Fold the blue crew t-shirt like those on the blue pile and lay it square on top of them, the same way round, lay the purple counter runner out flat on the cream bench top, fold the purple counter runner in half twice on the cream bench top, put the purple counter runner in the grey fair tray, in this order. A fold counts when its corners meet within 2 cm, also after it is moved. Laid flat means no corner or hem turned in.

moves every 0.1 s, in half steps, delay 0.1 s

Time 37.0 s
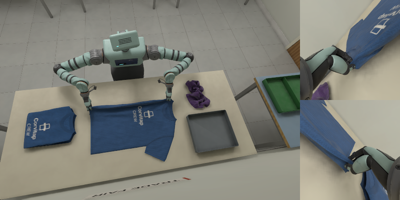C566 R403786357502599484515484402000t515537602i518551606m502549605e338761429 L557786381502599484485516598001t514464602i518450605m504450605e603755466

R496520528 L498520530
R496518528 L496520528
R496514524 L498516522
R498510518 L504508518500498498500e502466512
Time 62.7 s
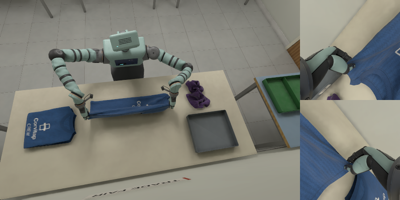C566 R407765335498599514515514402002t514534603i518549605m502549605e366700413 L558765358498599514485486598000t515462602i517449606m505452605e595747432

R500502498 L502502498502500500500
R500506494498500500500e504508486 L502508492
R502514486496500500500e502516482 L502514484504500500500
R502520480494500500500 L502518480504500500500
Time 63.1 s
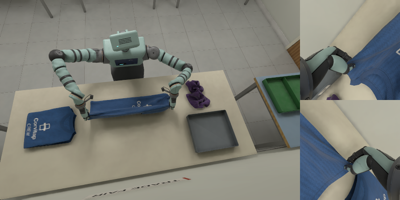C566 R407767333498599512515513402002t514534603i518549605m502549605e366701411 L559767356498599516485484598000t515462602i517449606m505452605e594748430

R502522478494500498500 L502520476504500502500
R504520480494500498500e510514478 L504520476504500502500
R502522480494500500500e506520476 L504522480506500500500
R502522478494500500500e510518476 L502522480506500500500
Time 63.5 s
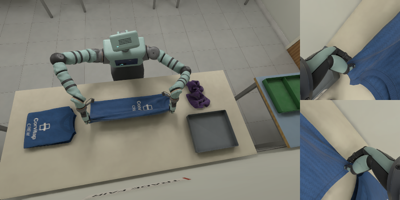C566 R408772327498600509515509402002t514534603i518549605m502549605e367704407 L560773351497598520485480597000t515462602i517449606m505452605e591752426

R502522480494500498500e510516478 L502520478504500500500
R504522480494500498500e508520478 L504522476504500500500
R502522478492500500500e512518478 L504520478504500500500
R502524478492500500500 L502522478504500500500
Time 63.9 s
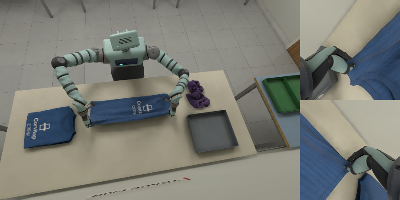C566 R409778322499600504515504401002t514534603i518549605m502549605e369708403 L560778345496597524486476596000t515462602i517449606m505452605e587754421

R504522480494500498500e514518478 L504522478504500500500
R504520480494500498500i499476488e510524478 L504520478504498500500
R502522480494500498500e512522478 L502520478504498500500
R502522478494500500500e518518478 L502520478506500500500
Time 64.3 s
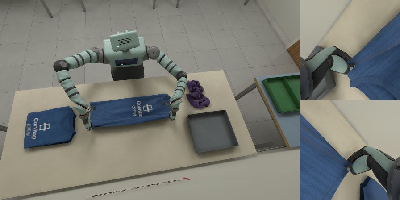C566 R410784316500600500515500401002t514535603i517549605m502549605e371712399 L561783340496596528485472595000t515462602i517449606m505452605e583757417

R502520478494500500500 L502520478506500502500
R502522480494500500500 L504524478504500502500
R504522480492500498500e510528480 L504520478504500500500
R502522480e502538480 L504520480504500500500
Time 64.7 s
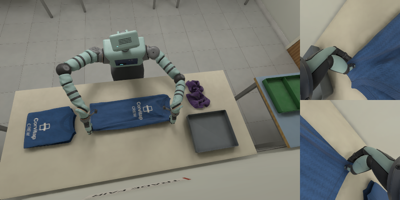C566 R411789312500600496516496401002t514535603i517549605m502549605e374714396 L562788335495595532486468594000t515462602i517450606m505452605e580758413

R500516484496500500500e502534482 L502514484502500500500
R502510490496500500500e500528488 L500508490502500500500e488506488
Re500520492 L500504496t502474484e484506488
hold
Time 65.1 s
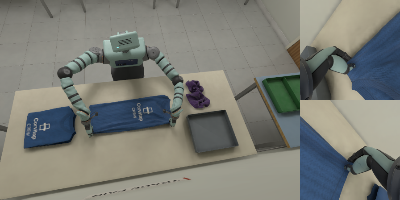C566 R411793308501600494515494401002t514535603i517549606m502549605e373721394 L562792331494594534486465593000t515462602i517450606m505452605e576760409

hold
R498498504
hold
hold
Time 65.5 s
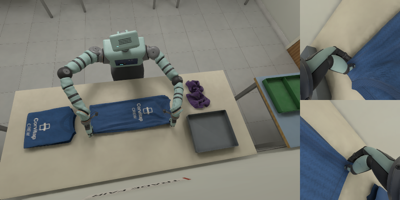C566 R411792308501600494515493401002t514535603i517549606m502549605e373721394 L562792332494594534486465593000t515462602i517450606m505452605e575760409

hold
R500496504
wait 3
R500496500498500500500t504529483i500477488 L500496500498500500500t502475486i499523489m499510495
R500494500496500500500t502520491i500484493m502492497 L500494500494500498500t500484492i499517493m499506497
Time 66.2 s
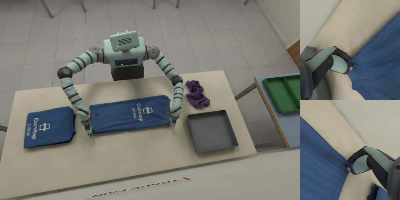C566 R411792308501600494515494401002t514535603i517549606m502549605e373721394 L562792331494594534486465593000t515462602i517450606m505452605e575760409

R500494500496500500500t500503499i501495498m501498499 L500492500494500498500t498500500i500506498m499501499
R502494500496500500500t499494501i501501500m501501500 L502492498496500500500t498510502i501500499m499497500
R502496498494500498500t499490501i501504500m500505500 L502492498494500500500t498514502i501497499m499494500
R500496498t498493501i500502500m500503500 L500494498494500500500t498511502i501498500m499497500
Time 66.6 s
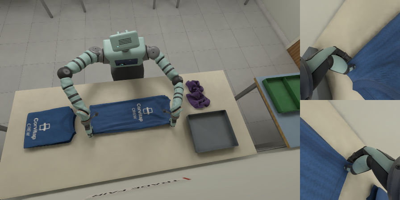C566 R411792307502600490515490402007t514531604i518550606m503550605e373721394 L563791330495595530486469594005t514468603i518450605m504450605e576760410

R500494500496500500500t499490501i500506500m500506500 L500494500494500498500t499510501i500494501m500495501
R502494500496500500500t500497500i500502500m500502500 L500492500t500504500i500496500m500497500
R502494500496500500500t500495500i500506500m500505500 L500492500496500500500t500504500i500494500m500495500
R500496500496500500500t500500499i500502500m500501500 L500494498494500500500t500501500i500498500m500498500
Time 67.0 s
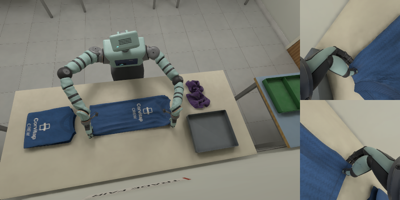C566 R411791306502599487515487402020t513522605i518555606m503555605e373721394 L563790329496596527485473595021t512478604i518444605m503444605e576760410

R500496500496500500500t500495500i500506500m500506500 L500494498494500500500t500504500i500495500m500495500
R500494498496500498500t500499500i500501500m500502500 L500494500494500500500t500502500i500498500m500498500
R502494498496500498500t500494500i500506500m500507500 L500494500494500498500t500506500i500494500m500494500
R502494500496500500500t500498500i500502500m500502500 L500492500494500498500t500502500i500498500m500498500
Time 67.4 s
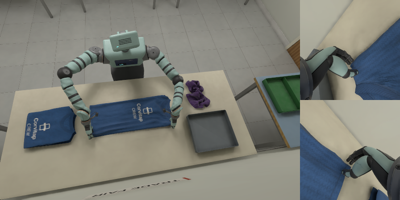C566 R411791305503599485515484402028t512519604i518560606m503560605e373721394 L563790328496597522485477596029t512481604i518440605m503440605e577761411

R500488506t500494500i500506500m500506500 L498486502494502500500t500505500i500495500m500494500
R500478510t500498500i500501500m500501500 L496478508494504500500t500502500i500498500m500498500
R502466514500498500500t500493500i500506500m500506500 L494468512492504500500t500507500i500493500m500493500
R504458518502494500500t500498500i500501500m500501500 L494460514490506500500t501502500i500498500m500499500
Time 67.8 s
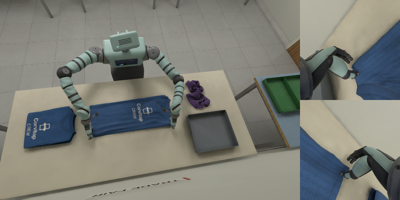C566 R412788305503599483516483403037t512515604i518564606m503565606e371719395 L562787329498598518487482597038t512486605i518435605m503435605e579760413

R502454518502494500500t500494500i500506500m500506500 L492458516490508500500t501507500i500494500m500494500
R502454518502496500500t501498500i500502500m500501500 L492458516490508500500t500502500i500499500m500498500
R502454518502496500500t501493500i500507500m500506500 L492458514490508500500t500507500i500494500m500493500
R502454518502496500500t500498500i500502500m500502500 L492458514490506498500t500502500i500498500m500498500
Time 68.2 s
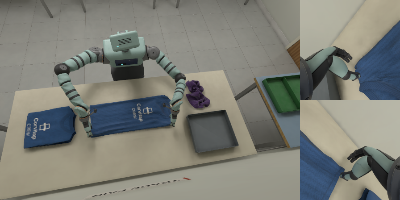C566 R412780308503599484519484403046t512510605i518569606m503569606e369716398 L561779331498599511492489599048t513491605i518430605m503430605e582759415

R502454518502496500500t500494500i500506500m500507500 L492456514490506498500t500507500i500493500m500494500
R502456518502496502500t500497500i500502500m500503500 L492458514490508500500t500503500i500498500m500498500
R502464514502496502500t500492500i500507500m500507500 L494466512492506500500t500507500i500493500m500493500
R502474510t500491500i500509500m500509500 L496476510494504500500t500508500i500492500m500492500
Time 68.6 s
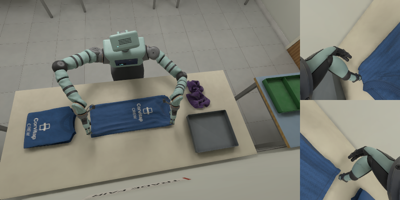C566 R413769312503599486523486404058t513504605i518574606m503575606e366713402 L559770334500600502497498600059t513497605i518425605m503425605e585756418

R500486506500498500500 L498486506
hold
hold
hold
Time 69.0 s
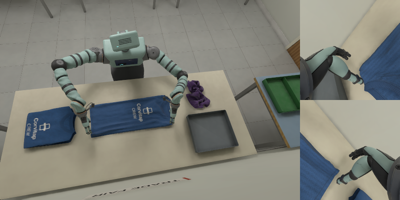C566 R413767313503599486524486404075t513496605i518583606m503583606e365712403 L559768334500600501499499600074t513504605i518417605m503417605e585756419

hold
hold
hold
R502496502
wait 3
R500496506 L494496502498504500500
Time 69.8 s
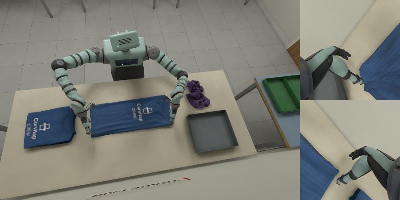C566 R413767313503599486524486404075t513496605i518583606m503583606e366712403 L559768334500600501499499600074t513504605i518417605m503417605e585756419

R500494510t500499500 L488496500498506500500m500499500
R500494512502498500500 L484498500500510500500
R500496516502496500500 L480498500500512500500t500501500i500499500
R502494518502496500500 L474498500500516500500
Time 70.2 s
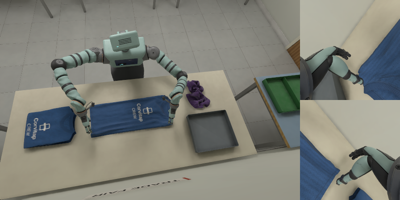C566 R413767315503599487525487404076t513495605i518583606m503583606e364712404 L556768334500600500506500600075t513505605i518417605m503417605e584756418

R502492522502496500500i500501500m500501500 L466498498500520500500t500501500m500499500
R502492524502494500500 L462498498500522500500
R502492526502494502500t500499500 L460498498500524500500
R502492528502494502500 L456498496500526500500
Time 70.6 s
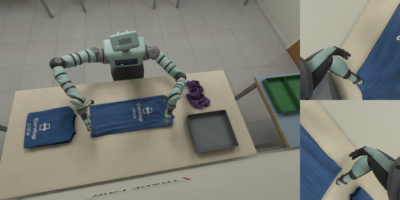C566 R413766320503599489529488405077t513494605i518584606m503584606e362712406 L547768333500600500522500597077t512506605i518416605m503416605e581757414

R502494530502492500500i500501500m500501500 L456498496500526502500t500501500i499499500m500499500
R502492530502492500500e486508508 L456498498500526502500
R502492528504494502500t500499500m500501500 L456498498500526500500
R502492528504494502500 L456498498498526500500
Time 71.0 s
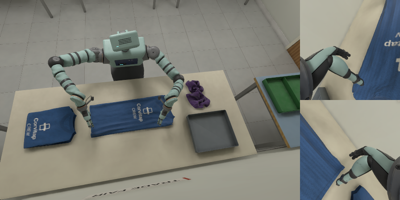C566 R414765326503600491534490406079t512493604i518585606m503585606e358713409 L538768331500600501541499591079t512507604i517415605m503415605e577758410

R504492528502494500500i499501500m500501500 L456498496500528500500t500501500i500499500m500499500
R504492528502494500500 L458498496500528500500
R502492530504494502500t500499500m500501500 L458498498500526500500m500498500
R502492530504494502500 L456498498500526500500
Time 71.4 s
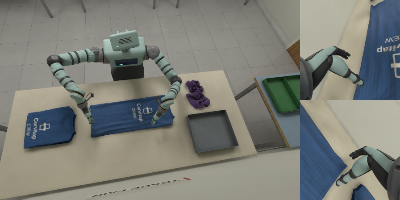C566 R414764331502600493538493408080t512493604i517585606m503586606e356713412 L528769330501600500560499580081t512507604i517414605m503414606e571758406

R504492528502492500500m500501500 L456498498500526502500t500501500e462508476
R504492528502492500500 L458498496498526502500i500499500
R502492528502494500500t500499500i500502500m500502500 L458498496498526500500
R502492528502494502500 L458498498500526500500
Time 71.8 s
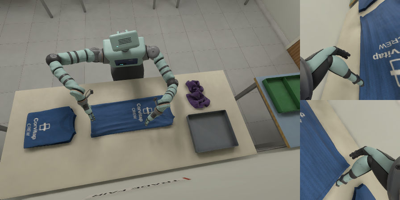C566 R415763337502600494543494410081t512492604i517585605m503587606e353714415 L518769328500600500575500567081t512508604i517414605m503413606e564759401

R502492530504494502500i500502499 L456498498500526500500t500501500m500499500
R504492530504494500500 L456500498500526500500
R504492528502494500500t500499500i500502500 L456498498500526500500i500498500m500499500
R504492528502494502500 L458498498500526500500
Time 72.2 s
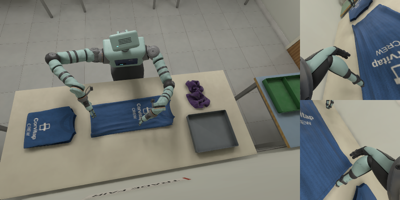C566 R415762343502600496547496412081t512491604i517587605m503588606e351714417 L509769327500600501585499552081t512509604i517414605m503412606e558758398

R504492528504492502500m500501500 L458498496498526500500t501501500m501499500
R502492528504492500500 L458498498498526500500i500499500
R504492528502494500500 L460498498500524500500t500501500i500499500m500499500
R504492526502496502500i500502499 L464498498500522502500
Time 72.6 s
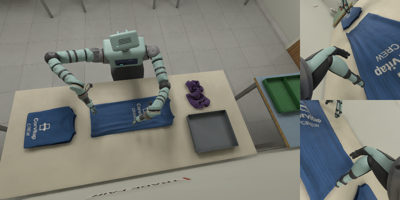C566 R415761349501600498552498415081t512491604i517587605m503589606e348715421 L499770326500600500595499532081t513510604i517411604m504412606e546754393

R504492522502494502500t500499499m500501499 L468498500500520502500t500501500m500499500
R504492518t500499500 L474498500498518500500
R504494516502496500500 L478498500498514500500
R502494514 L484498500500510500500
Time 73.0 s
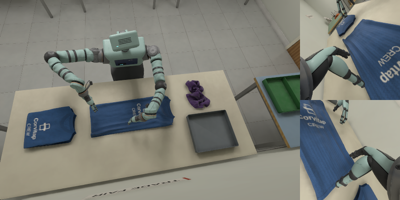C566 R416760353500600500555499416081t512490603i517585605m503589605e347716422 L492770325500600500598500519081t513510603i517411604m504411606e538751391

R502494510 L490496502500508500500
L496496504
R502496504
hold
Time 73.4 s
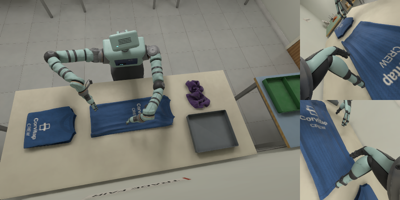C566 R416760354500600500555500417081t512490603i517585605m503589605e347716423 L490770325500600500599500515081t513511603i517411604m504411606e536750391

hold
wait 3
L504496506
hold
hold
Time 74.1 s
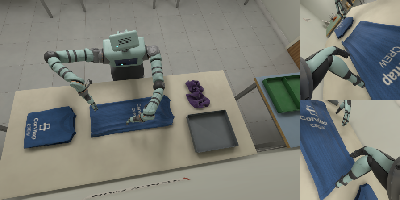C566 R416760354500600500555500417081t512490603i517585605m503589605e347716423 L491770325500600500599500515081t513511603i517411604m504411606e537750391

hold
R500496502
R496496502
R486492500498502500500
R476490498498504500500
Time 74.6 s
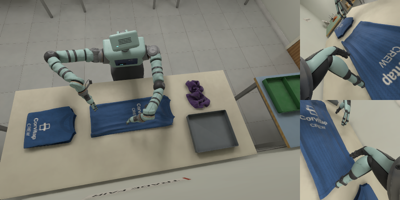C566 R414759353500600499555499416081t512490603i517585605m503589605e346717423 L491770325500600500599500515081t513511603i517411604m504411606e537750391

R466488498496506500500
R458488498496508498500
R454490498496508496500
R452494496496506494500e480526518
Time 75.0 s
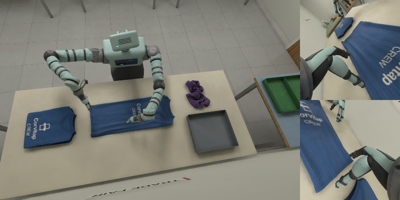C566 R406758352502600497551497414081t512490603i517585605m503589605e344719427 L491770325500600500599500515081t513511603i517411604m504411606e537750391

R454498496496506492500e480540516
R462506498498504488500e480550512
R472516498500500486500e484558502
R490520494500494484500e490562490
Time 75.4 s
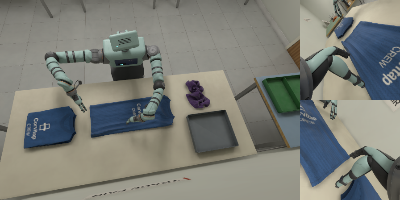C566 R396760351511599495548490413081t512490603i517585605m503589605e338733432 L491770325500600500599500515081t513511603i517411604m504411606e537750391

R512528492502488484500e496568476
R536532492504482482500e506574460 Le496500500
R562532490502476482500e516574446
R586528491502468484500e528570430
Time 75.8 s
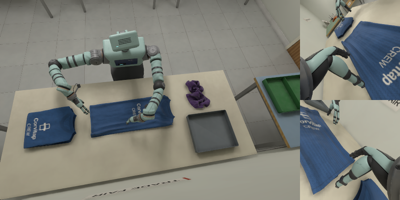C566 R404767348525597500557485419081t512490603i517585605m503589605e339749424 L491770325500600500599500515081t513511603i517411604m504411606e537750391

R608522497500460486500e543564416
R628512503498456490500e555550408
R640504511496452494500e567534402
R644498523494450500500e577518402
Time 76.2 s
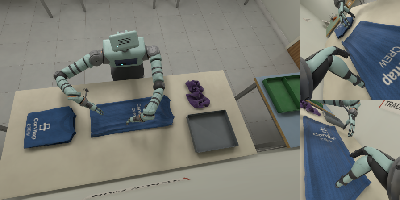C566 R431771348530595509579481442081t512490603i517585605m503589605e350759405 L491770325500600500599500515081t513511603i517411604m504411606e537750391

R642492533492448504500e583504407
R634488543490450508500e585488415
R620488549486452510500e584476425
R604490551484456512500e580468437
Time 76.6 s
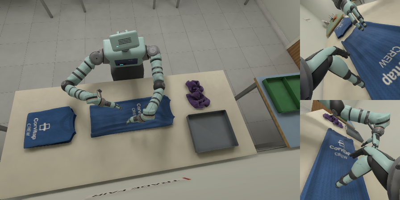C566 R457771355521597512595483473081t512490603i517585605m503589605e363758390 L491770325500600500599500515081t513511603i517411604m504411606e537750391

R588492549486460514500e576464448
R572492544486466516500e570462458
R556494540486472514500e560466470
R542498534490476512500e548472478 L500498504
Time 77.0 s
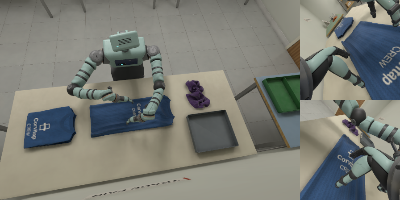C566 R475770366505600504600495506081t512490603i517585605m503589605e382747377 L491770325500600500599500515081t513511603i517411604m504411606e537750391

R530498524492482508500e536478486
R518498516494490506500e524488490
R508496510e512494496
hold
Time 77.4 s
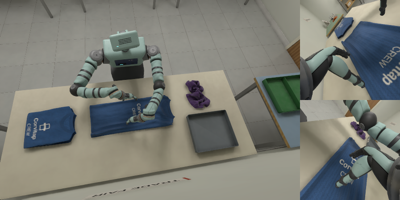C566 R480770369500600500599500515081t512490603i517585605m503589605e388743375 L491770325500600500599500515081t513511603i517411604m504411606e536750391

hold
hold
hold
R502504502t500504502i501500500m500499501 L500502504t500496501i500504501m500504500
R502510502t501509503i500499501m500497501 L500510504t500490503m500502500
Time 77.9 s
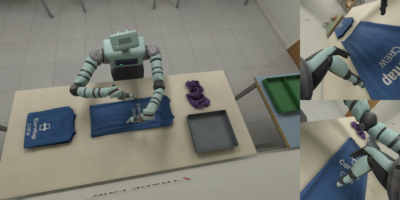C566 R480770369500600500599500515081t512490603i517585605m503589605e388743375 L491770325500600500599500515081t513510603i517412604m504411606e536750391

R502520502t501501500i500501499 L498520502t500497501
R502528502t500503501i500501500 L498528502m500502500
R502532502t500515502i500491501m500494500 L498532502
R502530502498498500500t499500500i500499500m500501499 L498532502
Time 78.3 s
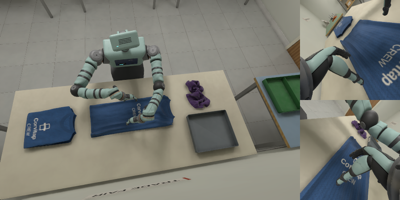C566 R480776369500600501599500515078t513495605i518585606m503587606e387747375 L490776325500600500599500515079t513506605i517415605m504414606e536754391

R502530504t500505501i500495501m500499500 L496530502
R502530504t500492498i500506499 L496530502
R502532502i500504499 L498530502
R502532502 L498530504
